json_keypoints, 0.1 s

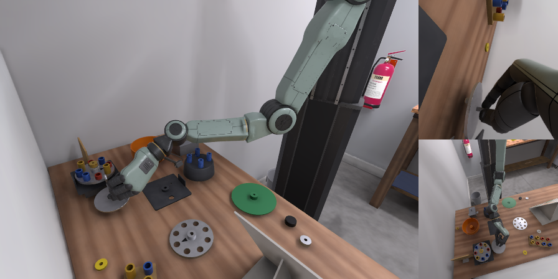R 618 -417 923, 47 -68 -56, 82 57 0, 0, tips 19 46 148, 22 66 149, 8 53 77, -13 50 69. Base. Camera 885 104 1401, -73 -49 -48, -57 82 3
{"arm": {"points": [561.9, -335.3, 990.5, 610.1, -423.0, 923.4, 626.6, -411.6, 923.4], "thumb": [19.0, 46.0, 147.5], "index": [22.0, 65.8, 149.5], "middle": [8.3, 52.9, 77.3], "ring": [-13.5, 50.1, 68.8]}, "base": [0.0, 0.0, 0.000]}

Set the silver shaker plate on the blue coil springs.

{"arm": {"points": [561.6, -330.0, 1009.2, 609.8, -417.7, 942.3, 626.2, -406.3, 942.3], "thumb": [22.5, 68.0, 138.5], "index": [26.7, 42.8, 139.2], "middle": [8.2, 53.6, 75.8], "ring": [-13.5, 51.0, 67.2]}, "base": [-0.2, 0.0, 0.000]}
